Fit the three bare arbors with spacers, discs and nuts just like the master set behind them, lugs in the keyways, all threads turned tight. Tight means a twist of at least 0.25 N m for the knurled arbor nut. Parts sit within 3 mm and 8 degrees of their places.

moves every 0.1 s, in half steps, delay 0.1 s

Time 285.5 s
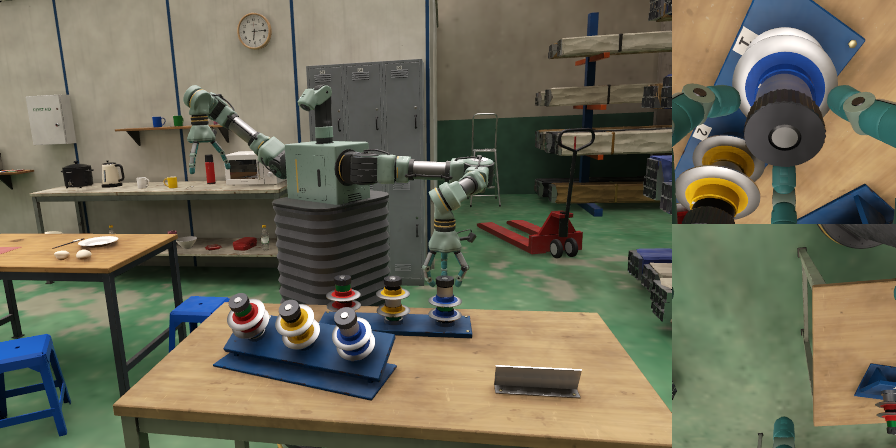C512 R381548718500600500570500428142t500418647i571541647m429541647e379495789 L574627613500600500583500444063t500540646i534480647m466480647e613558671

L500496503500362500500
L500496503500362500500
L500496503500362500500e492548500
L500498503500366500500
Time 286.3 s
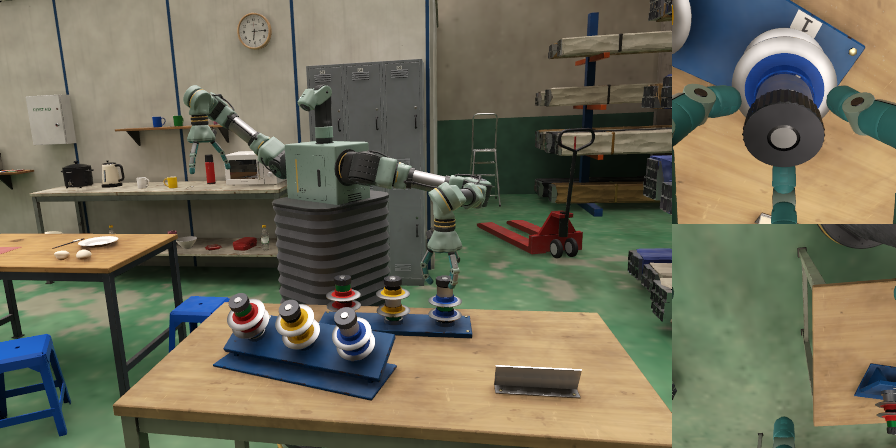C512 R381548718500600500570500428142t500418647i571541647m429541647e379495789 L574627613500600500564500577060t500538646i533481647m467481647e611574673

L501496501500558500500t500493498i491506497m509505497
L500496503500604500500t500486495i481511491m520511491e507462496
L500496503500632500500t500480491i474516485m528515485
L500496503500642500500t500477490i471517483m530516483
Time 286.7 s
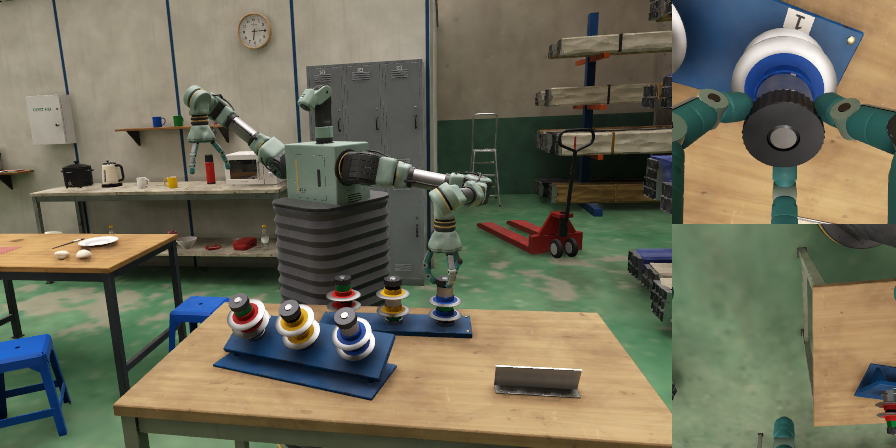C512 R381548718500600500570500428142t500418647i571541647m429541647e379495789 L574627613500600500585500553045t500530646i526485646m473485646e611572672

L500494503500644500500t500476489i469518482m532517482e507448493
L500494503500644500500
L500494503499644501500m532518481
L499494504499644501500i469519481e503454494
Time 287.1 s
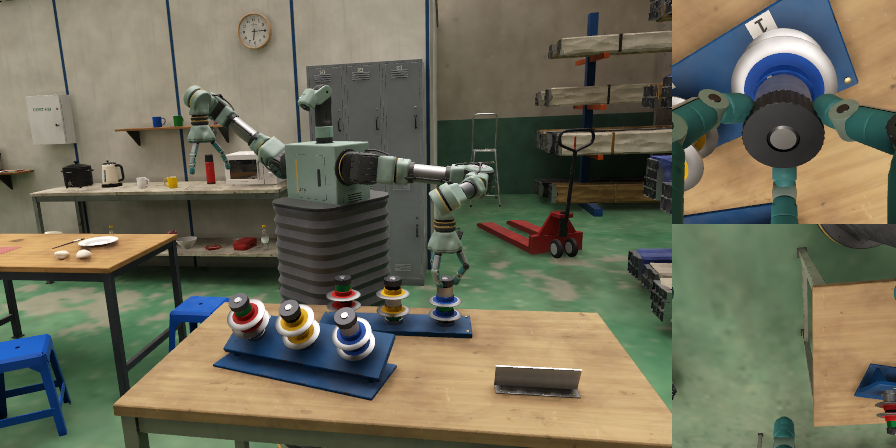C512 R382549718500600500570500428142t500418647i571541647m429541647e379495789 L574627613500600500597500474044t500529645i526485646m473485646e612563671

L499494504500644500500
L499494504500646500500e500456489
L500494503500646500500
L499494504500646500500e497456489
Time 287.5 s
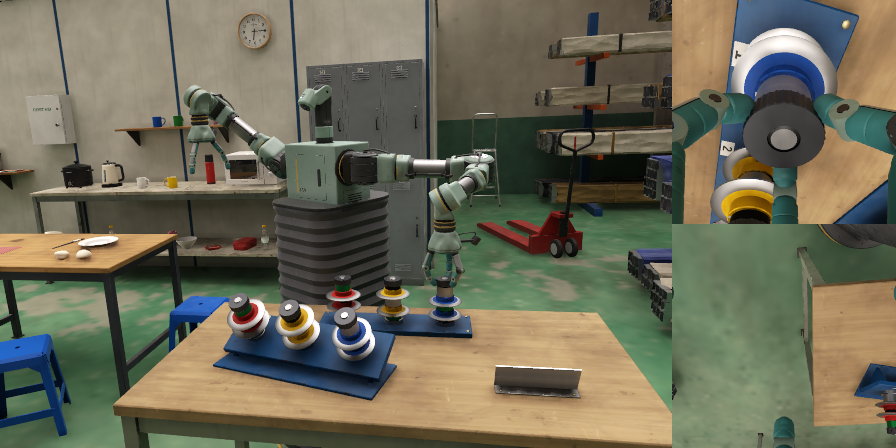C512 R382548718500600500570500428142t500418647i571541647m429541647e379495789 L574627612500600500547500412044t500530645i526485646m473486646e612555670

L499494504500644500500
L500494506500644500500e496462490
L501494504500644500500
L501494504500646500500e496466493
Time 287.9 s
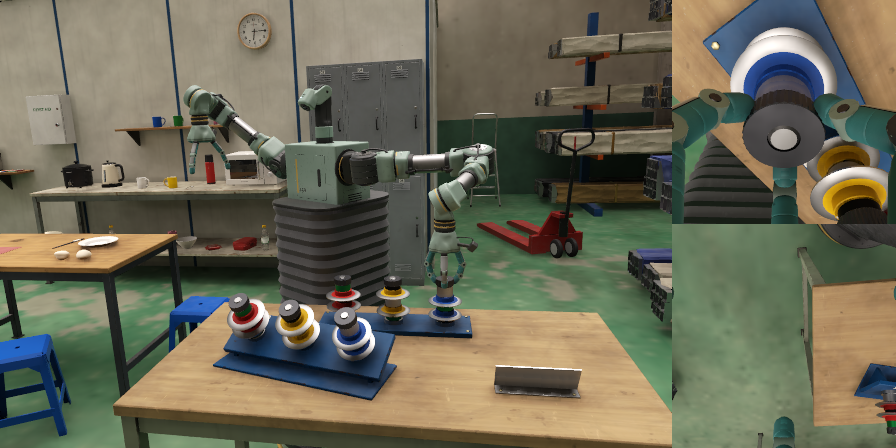C512 R382548718500600500570500428142t500418647i571541647m429541647e379495789 L574627612500600500467500406044t500530645i526485646m474486646e612548668

L501494504500646500500
L501494504500646500500
L501492504500644500500e491468486
L501492504500644500500t500476489m532517481e493466490
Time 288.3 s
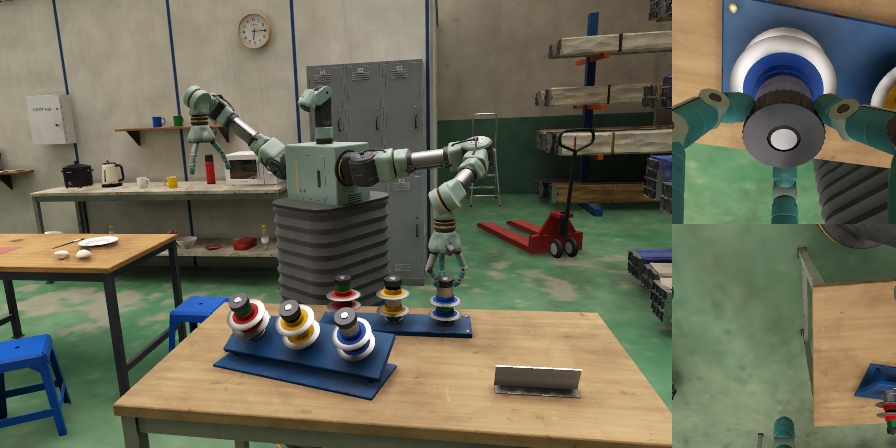C512 R381549718500600500570500428142t500418647i571541647m429541647e379496789 L574627612500600500408500461044t500530645i526485646m474486646e611542667

L501492504500644500500e493470490
L501492504500646500500e491470489
L501492504500646500500e490470487
L501492504500644500500e490470487
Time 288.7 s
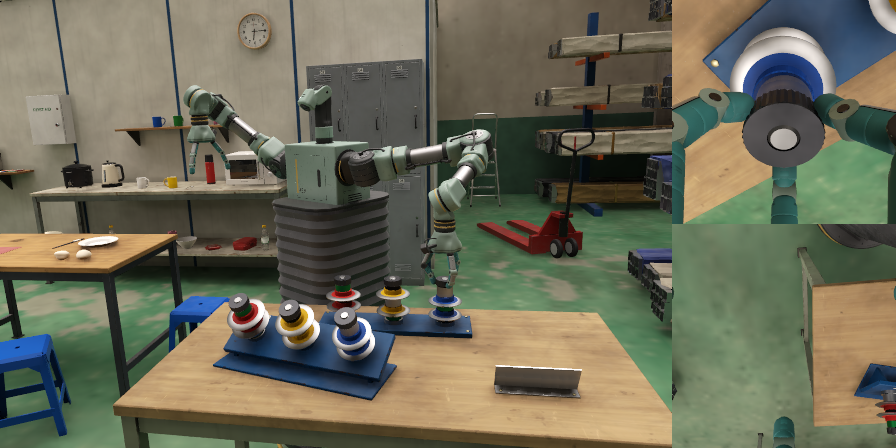C512 R382548718500600500570500428142t500418647i571541647m429541647e379495789 L574627613500600500409500541044t500530645i526485646m474485646e610537665

L501492504500644500500e490472487
L501492504500644500500e488472486
L501492504500646500500e488476486
L500492503500638500500e491474492
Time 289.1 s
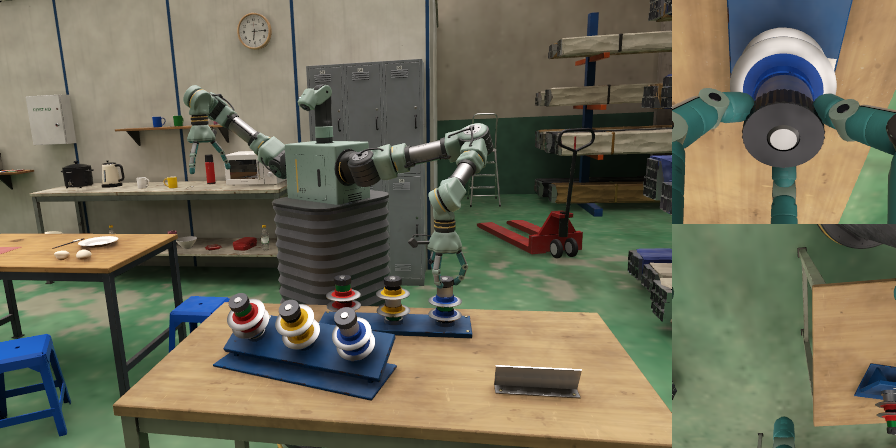C512 R382548718500600500570500428142t500418647i571541647m429541647e379495789 L574627613500600500468500595044t500530645i526485646m474485646e608532663

L500492503500600500500
hold
hold
hold
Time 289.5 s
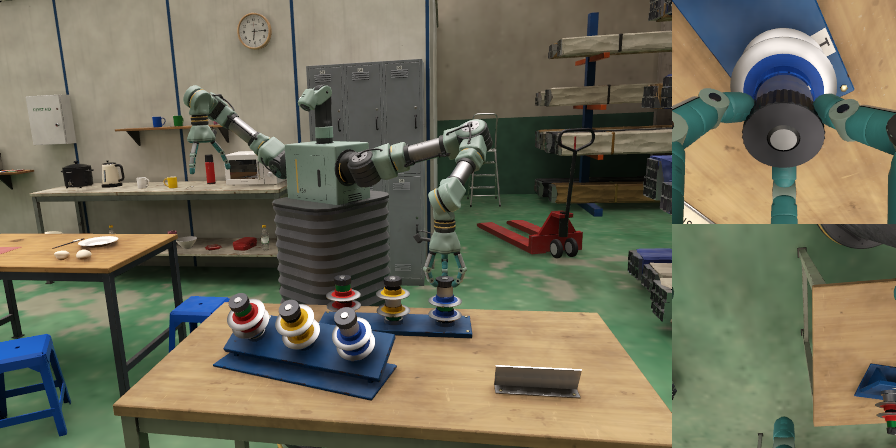C512 R382548718500600500570500428142t500418647i571541647m429541647e379495789 L574627613500600500520500598044t500530645i526485646m474485646e607529662

hold
hold
L501494504499486501500t500487496i483509493m517509493
L501494504499466501500t500501500i499500500m501500500
L501494504500430500500t500502500i501499500m499500500
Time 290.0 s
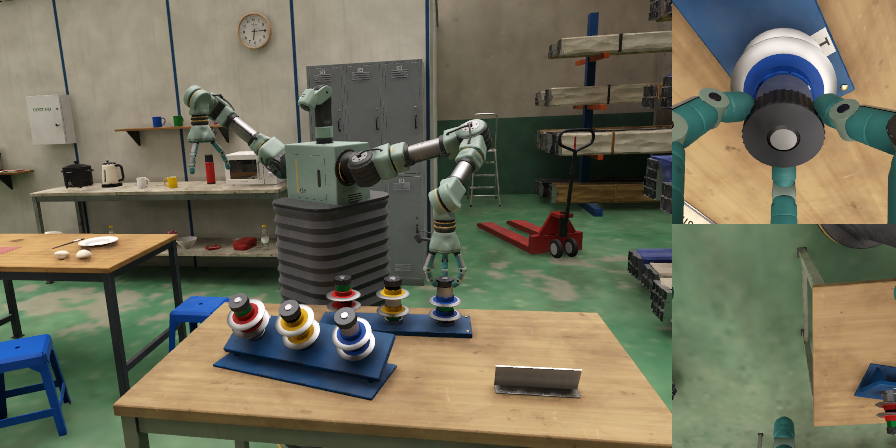C512 R382548718500600500570500428142t500418647i571541647m429541647e379495789 L574627613500600500518500598044t500530645i527485646m474485646e607529662

L500496503500398500500t500503500i501499500m497499500e507516507
L500496503500376500500t500503500i502498500m497499500
L500498503500366500500t500506500i505496500m494497500e510530510
L500498503500362500500t500507501i506496500m494497500
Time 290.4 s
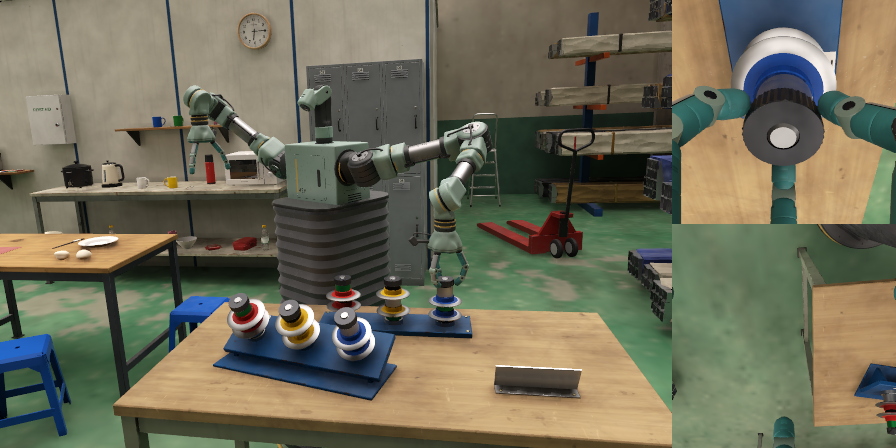C512 R381549718500600500570500428142t500418647i571541647m429541647e379495789 L574627613500600500462500593052t500534646i530483646m471483646e608531663

L500498503500362500500t500505501i504497500e510530510
L500498503500362500500
L500498503500362500500e509530508
L500496503500362500500
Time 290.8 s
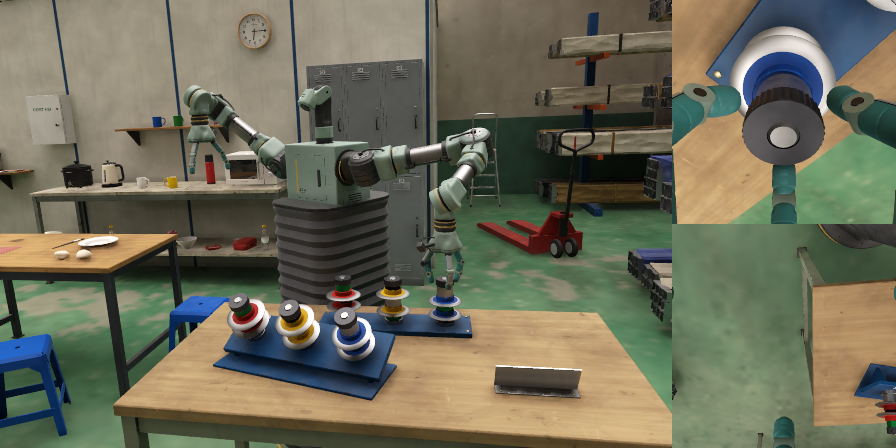C512 R382548718500600500570500428142t500418647i571541647m429541647e379495789 L574627613500600500408500539063t500540647i534480646m465480646e609536665

L500496503500362500500e509532511
L500496503500364500500
L500498503500364500500e506536506
L500498503500364500500
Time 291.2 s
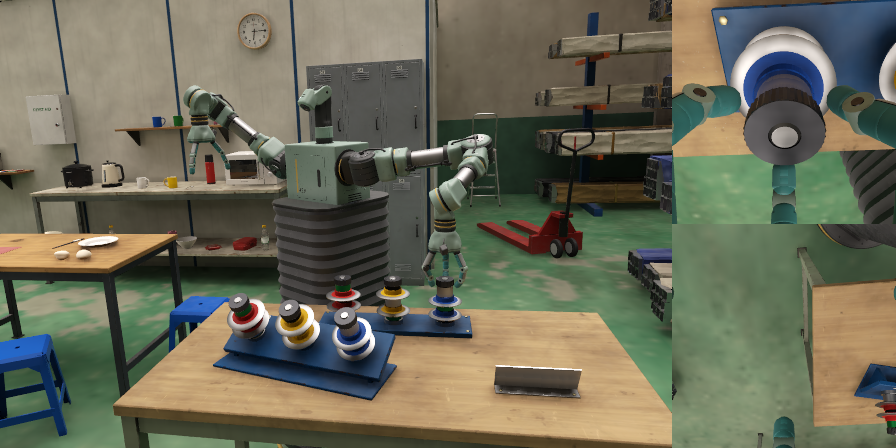C512 R381549718500600500570500428142t500418647i571541647m429541647e379495789 L574627613500600500407500463063t500540647i534480646m465480646e611540667

L500498503500362500500e506536508
L500498503500362500500
L500498503500362500500e503542506
L500496503500362500500
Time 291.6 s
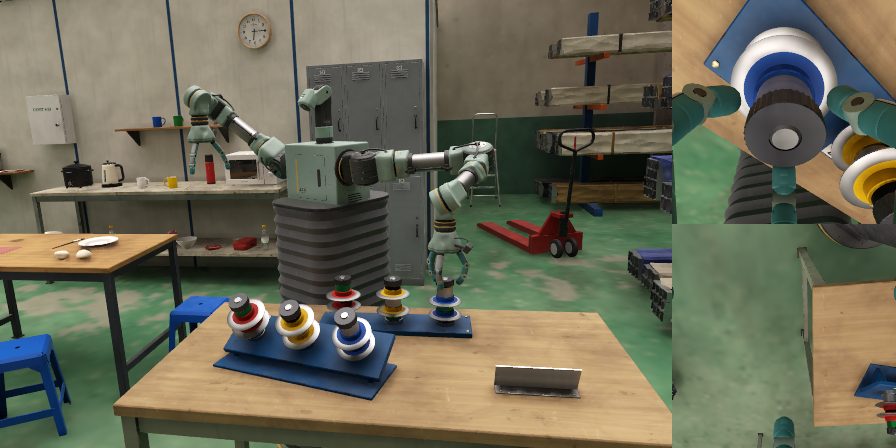C512 R381549718500600500570500428142t500418647i571541647m429541647e379495789 L574627613500600500461500408063t500540647i534480646m465480646e612546668

L500496503500362500500e504540507
L500496503500362500500
L500496503500364500500e500546506
L500498503500364500500
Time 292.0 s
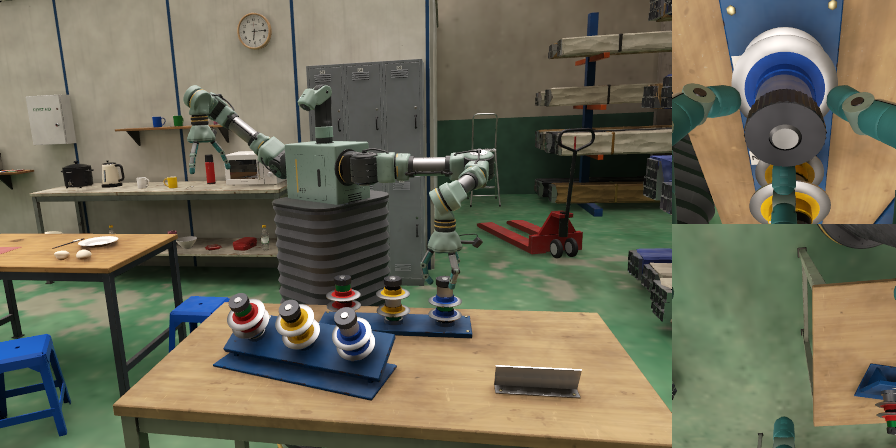C512 R382548718500600500570500428142t500418647i571541647m429541647e379495789 L574627613500600500537500407063t500540647i534480646m465480646e612552670

L499498501500364500500
L500498503500362500500e497544503
L500496503500362500500
L500496503500362500500e494550503
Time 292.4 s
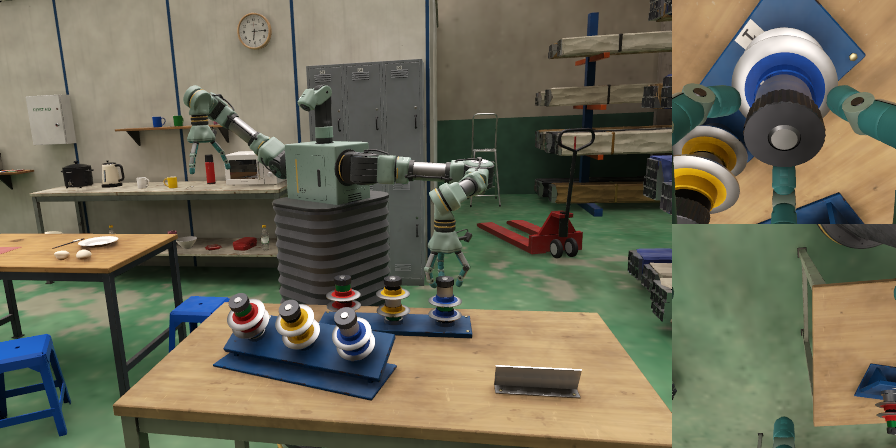C512 R381549718500600500570500428142t500418647i571541647m429541647e379495789 L574627613500600500592500460063t500540647i534480646m465480646e613559671

L500496503500362500500
L500498503500362500500e492550500
L500498503500364500500
L500498503500376500500e490550502
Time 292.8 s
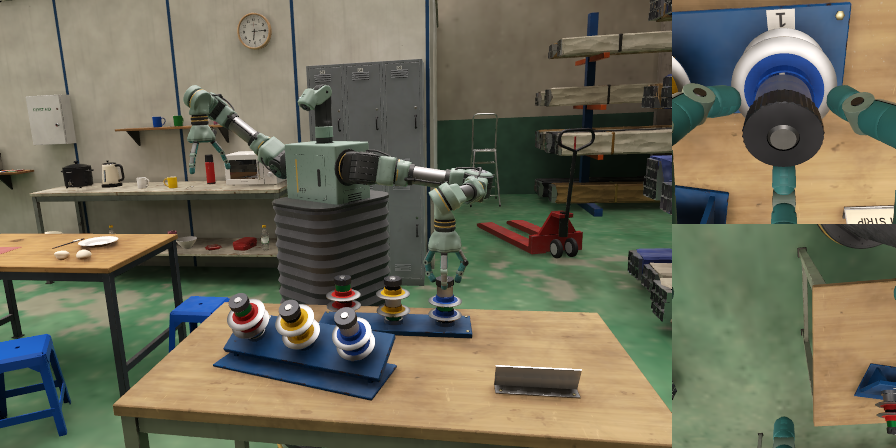C512 R382548718500600500570500428142t500418647i571541647m429541647e379495788 L574627613500600500593500537063t500540647i534480646m465480646e612567672

L500496503500396500500t500496500i497502500m503502500
L500498503500444500500t500488500i490506500m510506500
L500498503500496500500t500489500
L500498503500558500500t500497499i496503499m504502499
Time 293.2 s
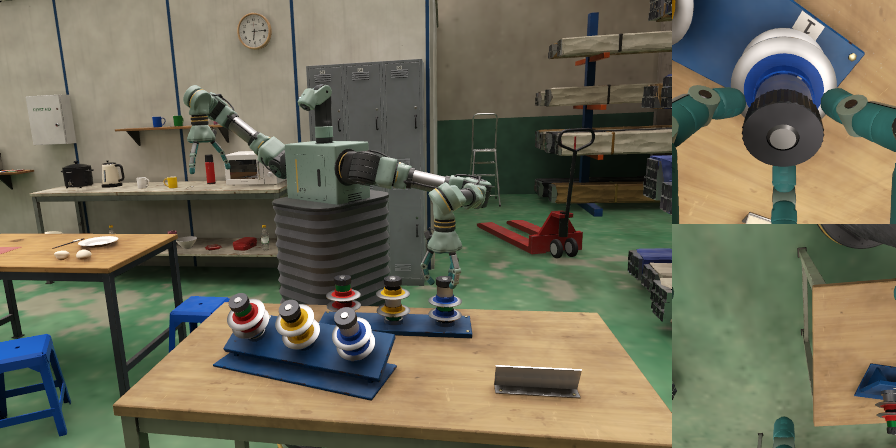C512 R381548718500600500570500428142t500418647i571541647m429541647e379495788 L574627613500600500562500578051t500533647i529483646m470483646e610574673

L500496503500602500500t500489496i485509494m515508495e508462497
L500496503500630500500t500479491i474516487m527515487
L500496503500642500500t500474488i468519482m533518482e507450493
L500496503500644500500t500474488i469519481
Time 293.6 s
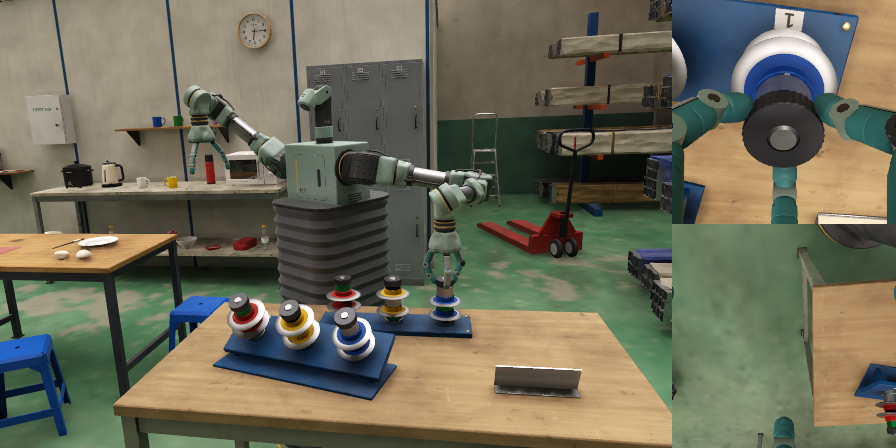C512 R381549718500600500570500428142t500418647i571541647m429541647e379495789 L574627613500600500594500534045t500530646i526484646m473485646e611569672

L500496503500646500500t500475489i470518482e506452494
L500494503500644500500t500476489i470518483m531517483
L500494503500644500500i471518483
L499494504500644500500e500450489
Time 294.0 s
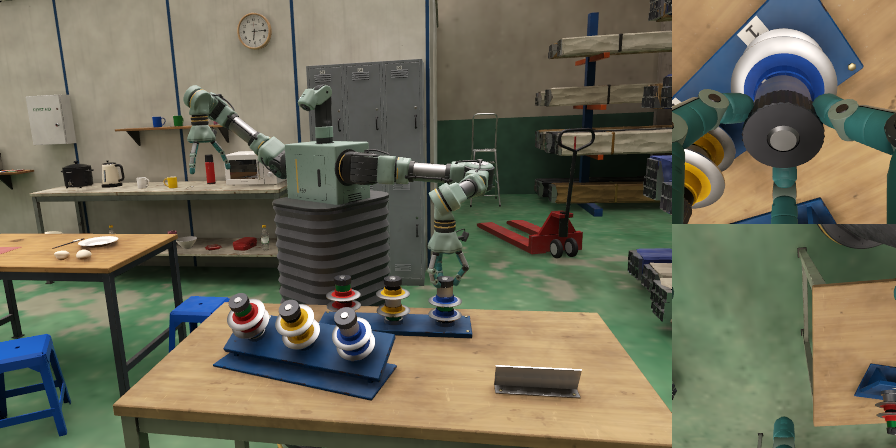C512 R382548718500600500570500428142t500418647i571541647m429541647e379495789 L574627613500600500589500454044t500529646i526485646m473485646e612561671

L499494504500646500500
L499494504500646500500t500477490i471518484m530516484e497460489
L499494504500646500500
L500494506500644500500
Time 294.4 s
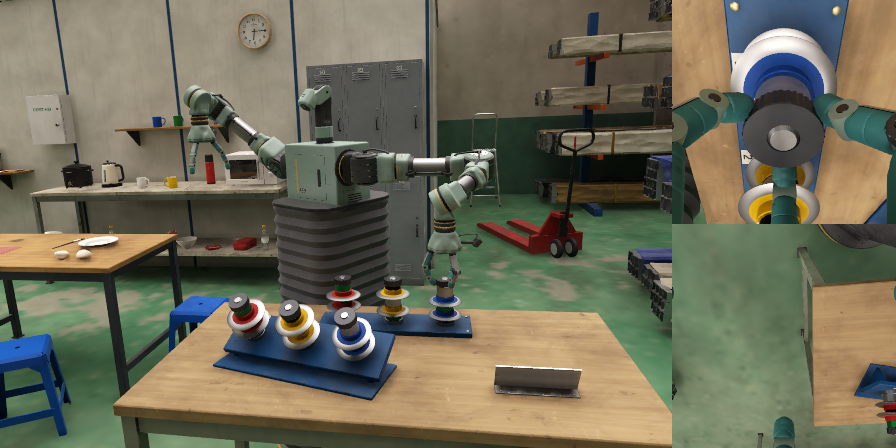C512 R382548718500600500570500428142t500418647i571541647m429541647e379495789 L574627612500600500526500404044t500529646i526485646m473485646e612553670

L500494506500644500500e496460490
L500494506500644500500
L500494506500646500500e493466487
L501494504500646500500
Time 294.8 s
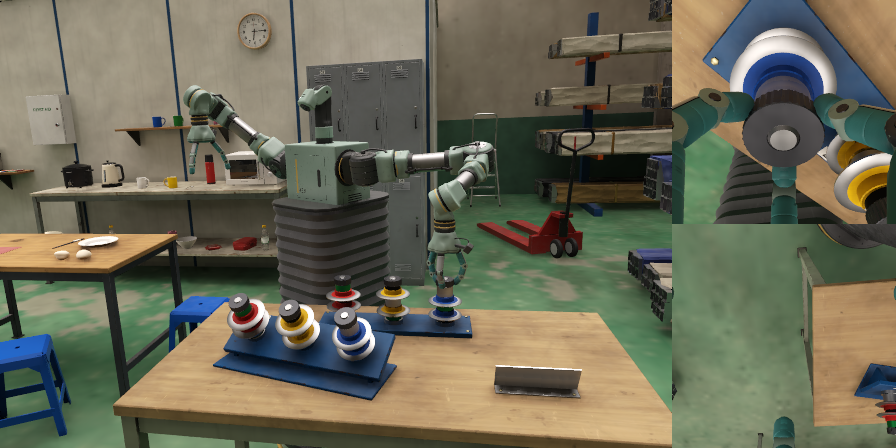C512 R381548718500600500570500428142t500418647i571541647m429541647e379495789 L574627612500600500447500415044t500530646i526485646m473485646e612546668

L501494504500646500500e491466486
L501494504500644500500
L501494504500644500500e493468490
L501494504500644500500
